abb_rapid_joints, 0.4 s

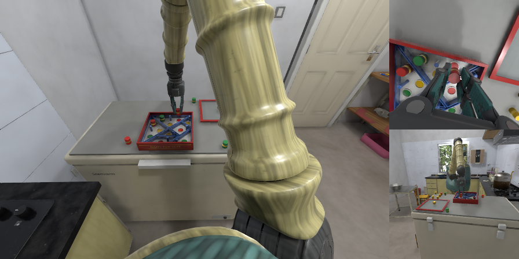R joints 149 5 -23 105 10 -45 14, 684 -459 958, 0 0 -100, -69 -72 0, 24. Torso joints 528. Base. Head -43 40. Camera 113 -58 1386, 57 -52 -64, -68 -74 0
MoveAbsJ [149.3,5.3,-22.8,104.9,10.0,-45.3,14.2], vmax, fine, tool0;
g_MoveTo 23.5;
Set_torso [527.9];
Set_base [0.0,0.0,0.0];
Set_head [-42.5,39.9];

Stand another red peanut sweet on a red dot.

MoveAbsJ [148.5,5.5,-22.5,105.5,10.2,-43.4,14.1], vmax, fine, tool0;
g_MoveTo 21.8;
